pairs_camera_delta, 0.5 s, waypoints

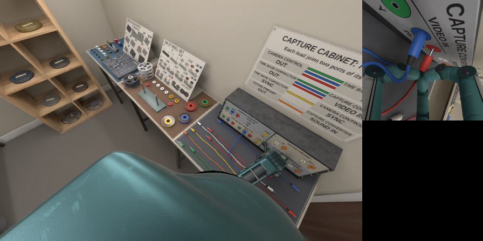R 517 247 685, 79 41 46, 45 12 -88, 2, tips 0 -14 137, 9 5 135, -3 2 137. Base. Camera 1614, 0 -55 -84

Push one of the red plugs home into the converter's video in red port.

position x=-5 y=-16 z=-6 rotation rx=+2.7 ry=-0.2 rz=-5.6 grip=-2 thumb thumb_x=+0 thumb_y=+6 thumb_z=-4 index index_x=-5 index_y=-3 index_z=-4 middle middle_x=+8 middle_y=-5 middle_z=-7 | base forward=+0 left=+0 turn_left=+0.0
